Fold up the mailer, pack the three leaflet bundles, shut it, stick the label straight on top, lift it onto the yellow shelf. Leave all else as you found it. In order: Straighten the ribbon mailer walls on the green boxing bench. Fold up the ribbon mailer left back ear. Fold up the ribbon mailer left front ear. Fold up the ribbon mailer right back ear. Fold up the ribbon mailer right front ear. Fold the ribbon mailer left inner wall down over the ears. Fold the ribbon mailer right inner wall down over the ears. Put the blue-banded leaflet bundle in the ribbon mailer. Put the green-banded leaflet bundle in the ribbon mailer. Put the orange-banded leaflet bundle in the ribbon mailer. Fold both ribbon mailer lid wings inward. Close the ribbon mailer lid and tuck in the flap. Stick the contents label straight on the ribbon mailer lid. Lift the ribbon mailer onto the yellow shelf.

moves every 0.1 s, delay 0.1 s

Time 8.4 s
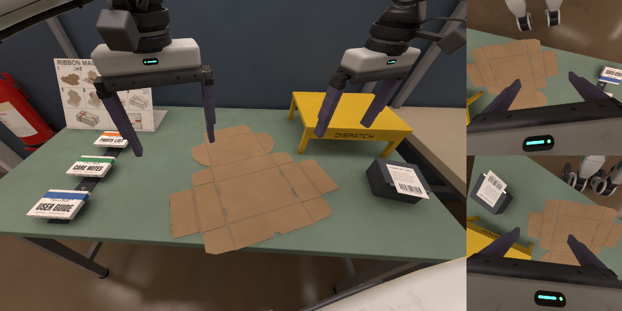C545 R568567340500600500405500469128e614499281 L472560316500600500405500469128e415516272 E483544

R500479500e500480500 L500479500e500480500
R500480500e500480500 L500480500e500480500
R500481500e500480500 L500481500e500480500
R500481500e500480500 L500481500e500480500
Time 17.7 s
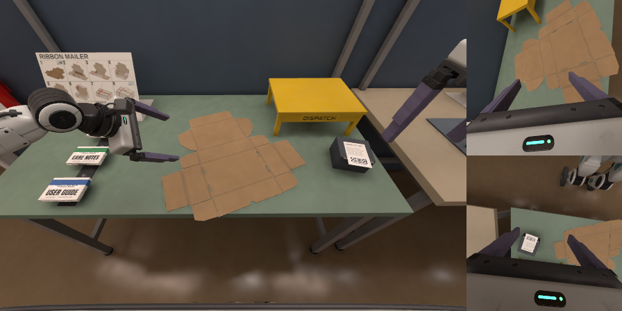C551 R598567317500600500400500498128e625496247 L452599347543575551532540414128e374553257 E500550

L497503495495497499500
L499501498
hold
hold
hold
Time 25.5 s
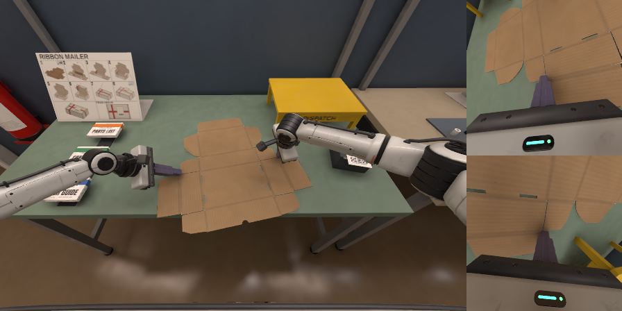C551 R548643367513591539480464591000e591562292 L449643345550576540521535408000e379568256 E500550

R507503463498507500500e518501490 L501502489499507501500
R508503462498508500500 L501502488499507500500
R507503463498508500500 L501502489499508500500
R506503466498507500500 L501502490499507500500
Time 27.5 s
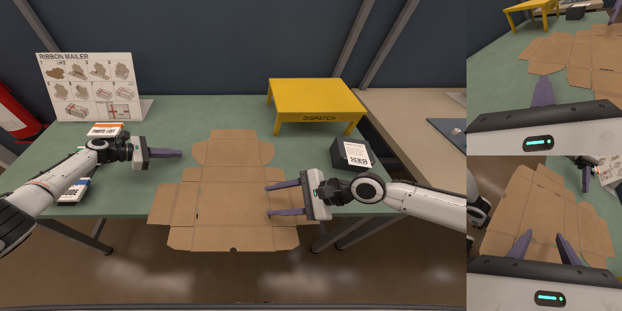C551 R527635313426565519498469595064e629563254 L448639367580546538543501410000e399579271 E500550

R484505487500494518500
R491509495500497510500
R496514502
R499516505
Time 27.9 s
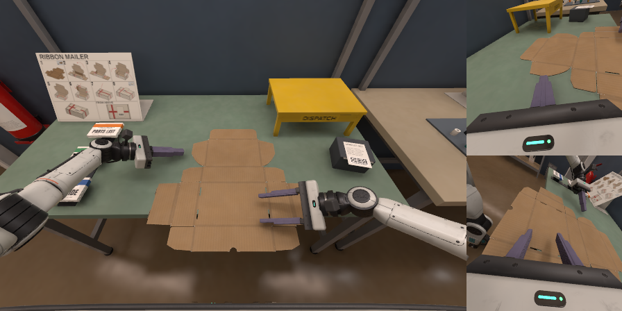C551 R522638309413547514498469595064e626573248 L448640369580546539544500410000e402579274 E500550

R500514504
R501511503
R501507502
hold
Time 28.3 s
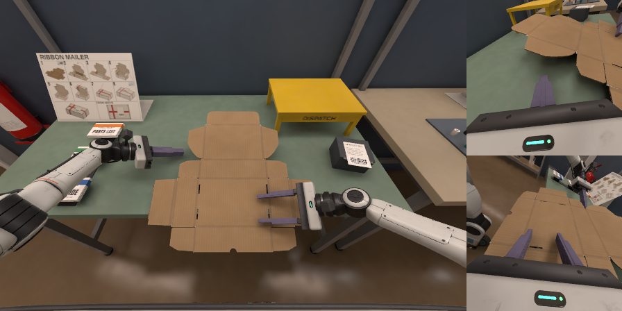C551 R521641310412546513498470595064e624577249 L448640369580546539544500410000e402579274 E500550

R502507502
hold
L500500501
hold
L500501501
L500501501
hold
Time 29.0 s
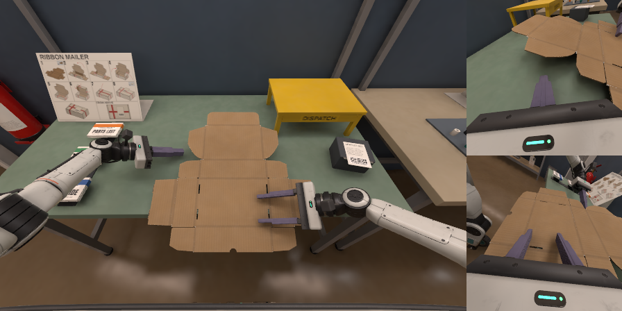C551 R521641310412546512498470595064e623577249 L448640369580546539544500410000e402579274 E500550

hold
L516502501500501499500
L531503502501502498500
L538504502501503498500
L536504502
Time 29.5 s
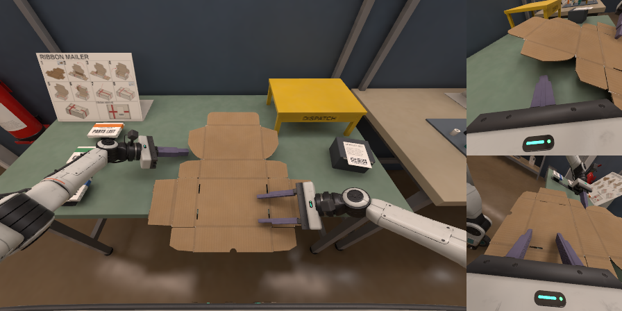C551 R521641310412546513498470595064e623577249 L455640370581544538543500410000e405580275 E500550

R502510503496501497500 L536504502500502499500
R502513504490501497500 L533504501501502498500
R503515504487501497500 L521501502502500496500
R504518503487501497500 L507499501503498493500
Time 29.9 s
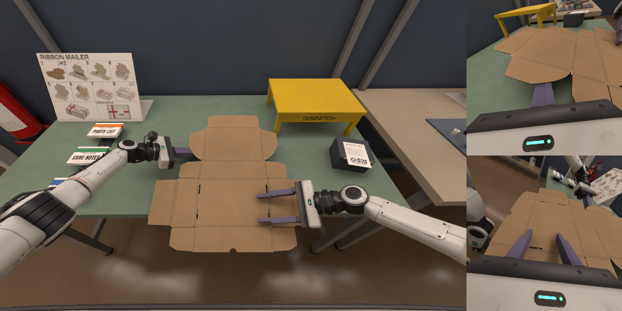C551 R521641311412546509498478597064e622578252 L470641370583542536540500408000e412583278 E500550

R504520501486501496500 L501497501503496492500
R505522500487501496500 L500498501503496492500
R505522499491500495500 L500497501504496491500
L500494500504497491500
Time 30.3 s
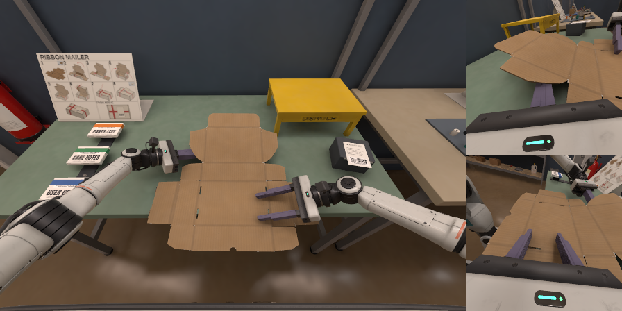C551 R521642312411546500498496600064e619579257 L472641370586531542544500410000e415587275 E500550

R505521496 L500483495505500489500
L500471489506505488500
L500468482503513492500
L501471477500520498500
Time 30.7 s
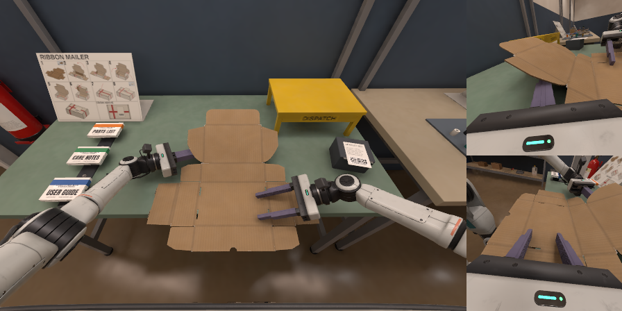C551 R521642313411545499498499600064e619579258 L472634368589513543543501410000e415590272 E500550

L501477471499523504500
L500483467498523509500
L500489465498518511500
L500493464499512511500
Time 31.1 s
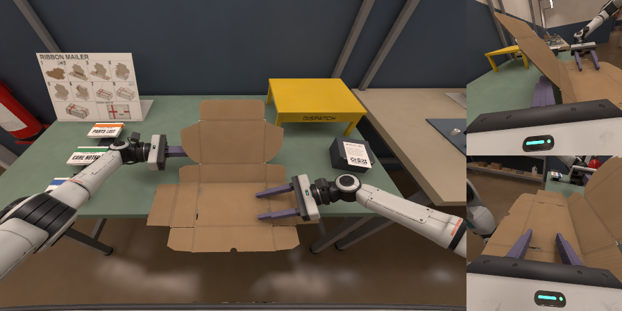C551 R521642313411545499498499600064e619579257 L472623355598517513513501401000e411583277 E500550

L500497461499507511500
L500499461499503509500
L501502460499501507500e465496468
L501507461499501505500e471495470
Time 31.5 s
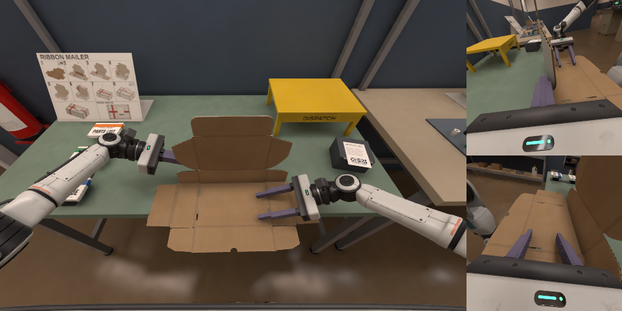C551 R521642313411545499498500600064e619579258 L473620339594533502502501400000e396582266 E500550

L500512463e479498472
L499516467
L499513479500500500500
L500505495
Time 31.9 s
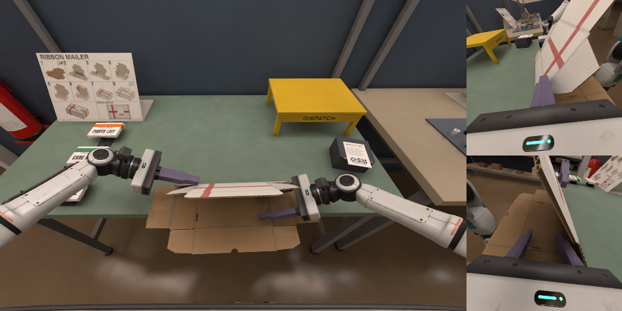C551 R521642313411545498498500600064e619579258 L473624323593537502502500400000e386581253 E500550

L500493519
L500486539
L501489551499500501500
L501499553499500502500
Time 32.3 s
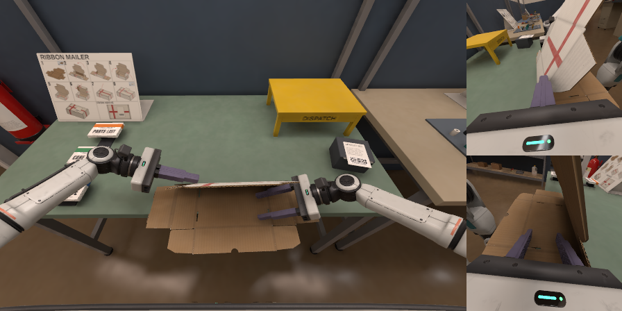C551 R521642313411545499498500600064e619579258 L472622329593537502502501400000e389581258 E500550

L498509548500500502500
L493517542501500503500
L486522533500495504500
L476527524499488506500
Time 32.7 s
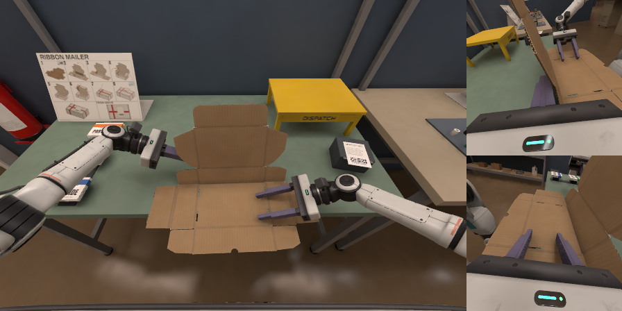C551 R521642313411545499498500600064e619579258 L471624349592539501501500400000e404579276 E500550

L471532510500486506500
L476534493500489505500
L487527487500494503500e481509477
L495514493e491502489
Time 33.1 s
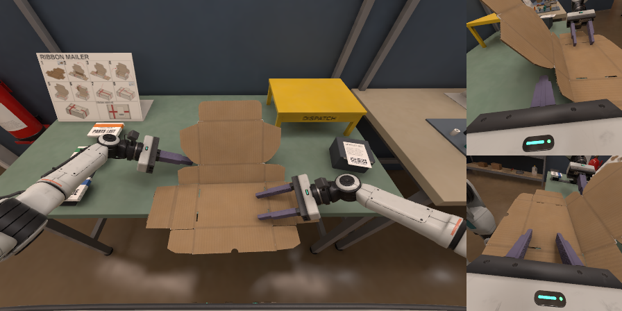C551 R521642313411545499498500600064e619579258 L461637352587546515517500401000e401581271 E500550

R504521496500500494500 L499504499
hold
hold
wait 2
L501502502
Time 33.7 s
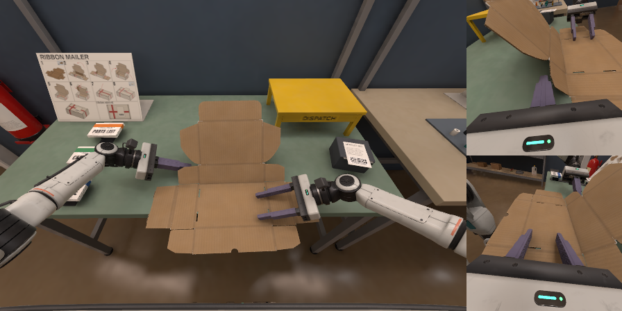C551 R521642313411545499499500600064e619579258 L459640350587547517519500402000e399582269 E500550

hold
hold
hold
L492494486500497500500
L486486471500495500500
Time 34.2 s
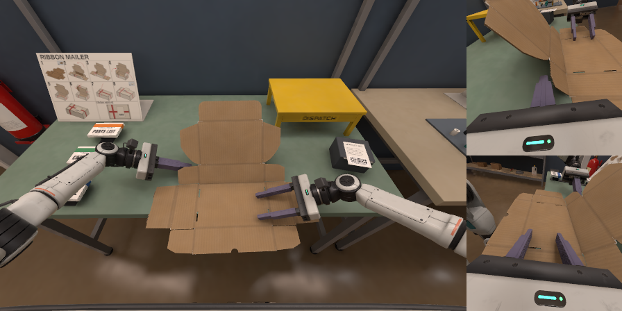C551 R521642313411545499499500600064e619579258 L459640350587547516518500402000e399582269 E500550

R505521495 L492484465
L506485468
L518488473
L526490478
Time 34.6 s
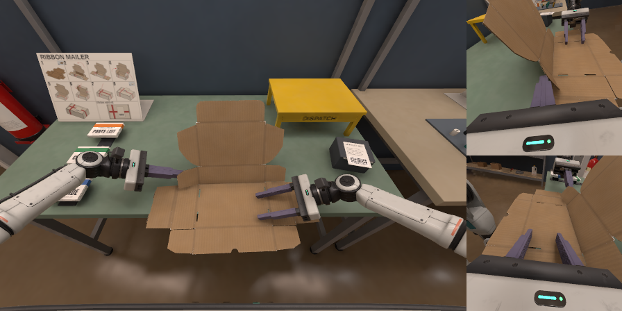C551 R521642313411545499499500600064e619579257 L457634337585547521523501403000e385579253 E500550

L531496484
L534503492
L534509500
L530514506
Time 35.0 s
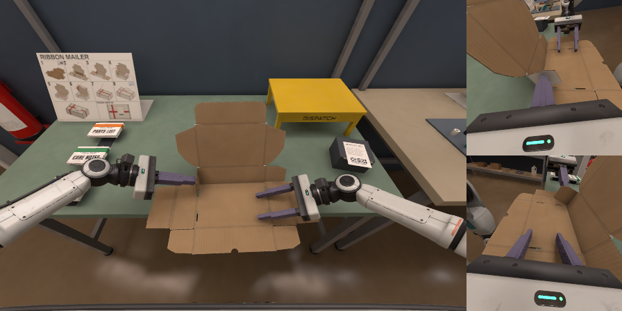C551 R521642313411545499499500600064e619579258 L470631330586547521523501403000e383580250 E500550

L524517510e517510515
L517516513e516508515
L508510509
L501503502
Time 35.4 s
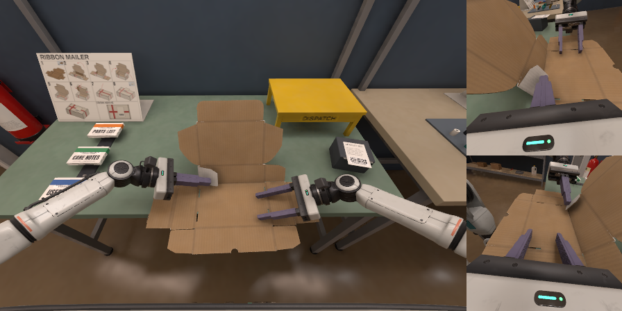C551 R521642313411545499499500600064e619579257 L480637333586547520523501403000e390584255 E500550

L490493494
L480485489
L472484491
R504519496500500493496 L469488492
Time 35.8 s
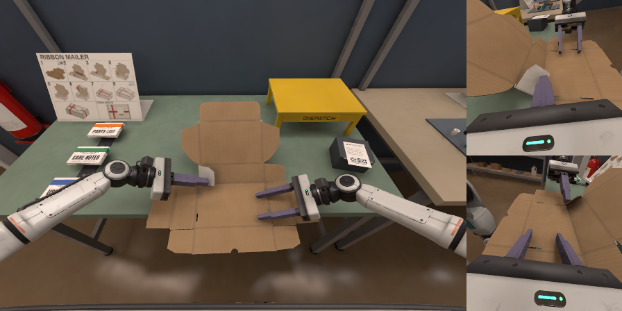C551 R521642313411545499499500600064e619579257 L477634331586547521523501403000e387582253 E500550

R502509499500498491500 L465495478499499500500
R498498503500497489500 L463500462
R491492508500497487500 L463503453500498499500
R483488512500498487500e493480530 L466504450501497497500
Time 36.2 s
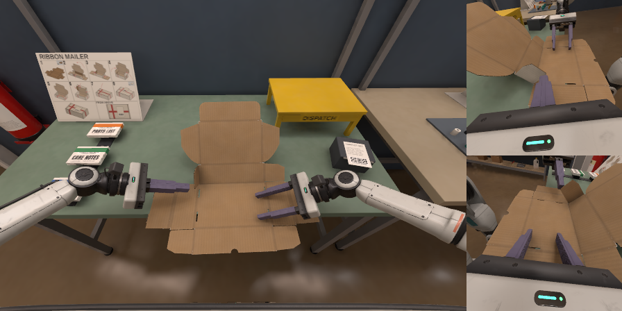C551 R520641312415553497496500600060e619576260 L462631320585548521524500403000e376574240 E500550

R479493513501499484500e487480535 L473507448502497493500
R477499515501500482500 L479511447502497490500
R476502515501500482500 L483515446503497488500
R478504514501500482500 L485519449504497487500
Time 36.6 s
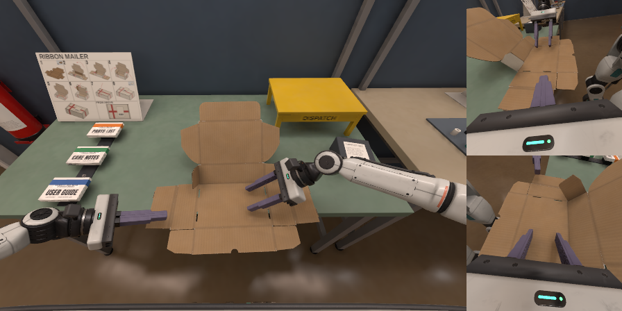C551 R512638318429571496494500600060e613568274 L450634297588540527529500404000e369563222 E500550

R485508509501500488500 L493530462504497488500e518533468
R493512505 L504540477503499490500e533555473
R499515501 L522533488e535551481
R500515500500501500500 L537519497500501498500e529535486
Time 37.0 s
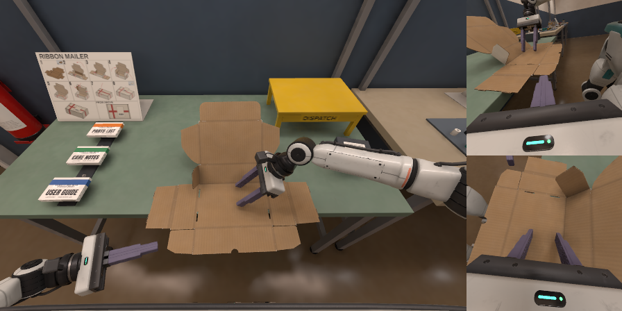C551 R505641322443582497494500600060e604566284 L447646281592522533533501406000e377575208 E500550

R500512499 L544508501e524526488
R500513499 L546503503e519520491
L546502504e515515497
L544500503e512512501
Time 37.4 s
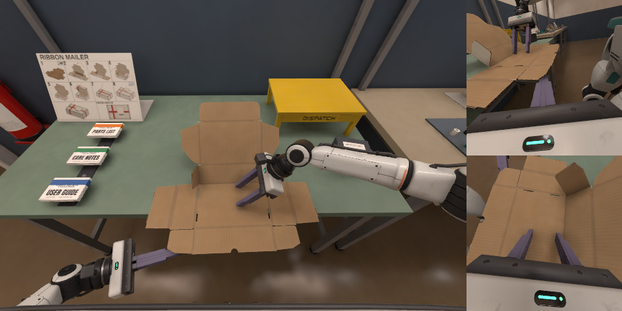C551 R505643323442582497494500600060e603567284 L464651281593520532532500405000e388588204 E500550

L530490503e502503501
L514479503e492492500
L504475505499500502500
L502473506499500502500
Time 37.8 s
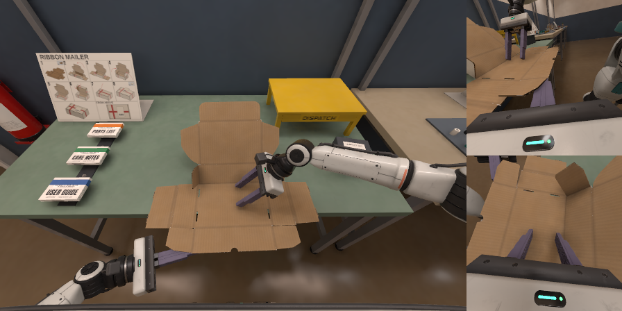C551 R505643323442582497494500600060e603567284 L478647282592521532533500406000e389590204 E500550

L502472510499500502500
L501473515499501503500
R500513499 L501477520499501503500
L500482524499501503500
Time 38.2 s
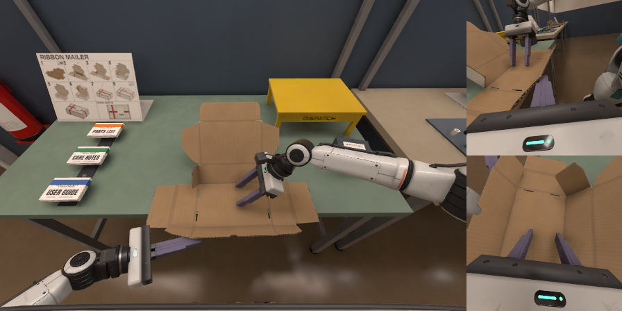C551 R505643323442581497495500600060e603567284 L478637286591527532533500406000e382583208 E500550

L499489528500503503500
L499495530500505503500
L499500530500505503500
L500504529500505502500
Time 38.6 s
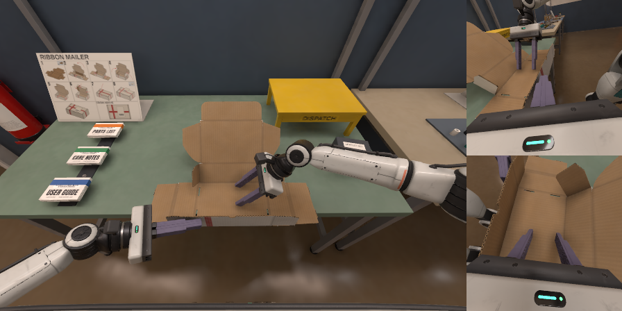C551 R504643323442581498496500600060e603567284 L477632296591532526528500404000e379581220 E500550

L499506521500503501500
L499503510
L500498491501500501500
L500495474501501502500
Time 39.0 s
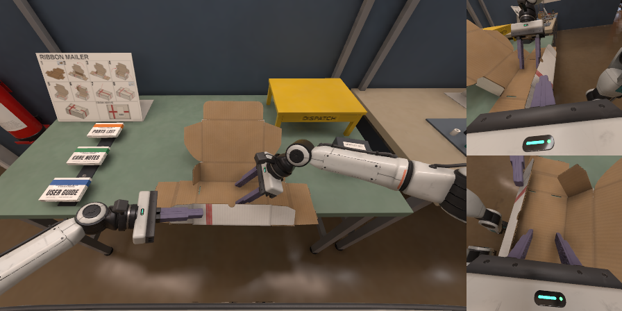C551 R504643324442581498496499600060e603567284 L477633302592534520522499402000e381584227 E500550

L500502464499503504500
L497510464499505506500
L485513473499505505500
L472513483499503505500
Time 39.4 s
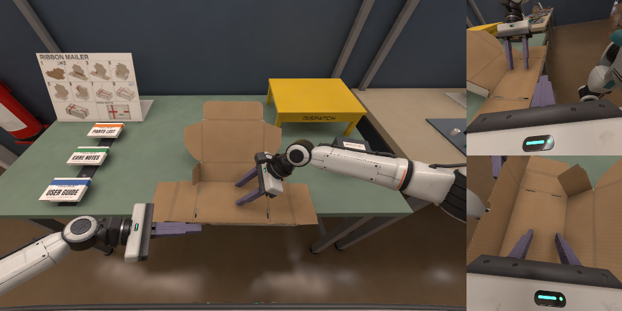C551 R504643324442581498496500600060e603567284 L477633289590540517518501402000e376577222 E500550

L464512489499502505500
L463511492499502504500
L476507496499501502500
L492503499
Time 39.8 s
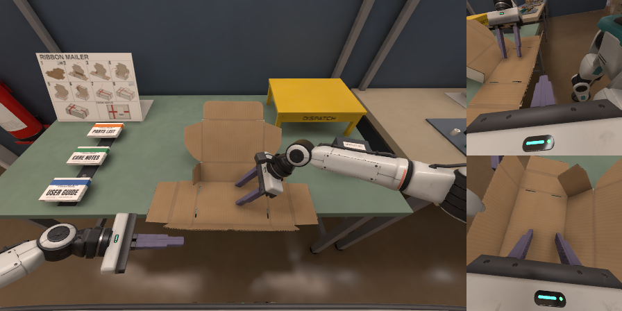C551 R504643324442581498496499600060e603567284 L463638283588546513514500401000e371568219 E500550

hold
hold
hold
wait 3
L490493520500503501500
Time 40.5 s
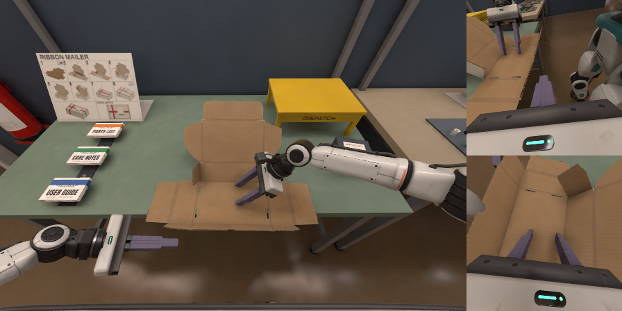C551 R504643324442581498496499600060e603567284 L461639282588547513514500401000e371568218 E500550

L482487539500505501500
L490486543500504500500
L505489537
L516492532
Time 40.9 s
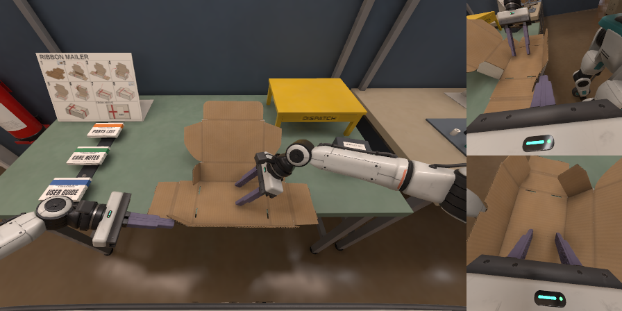C551 R504643324442581498496499600060e603567284 L457634296588547508509500400000e373572225 E500550

L524495526
L530499518
L533504510e511513515
L533509501
